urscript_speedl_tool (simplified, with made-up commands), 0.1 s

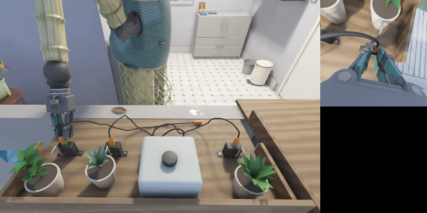R -363 465 401, 0 87 -50, -100 0 1, 16. Camera 559, 0 64 77, 100 0 0

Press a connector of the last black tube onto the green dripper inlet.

speedl(in_tool([-0.016, -0.002, 0.033, 0.02, -0.10, 0.01]), a=5)
rq_move(255)
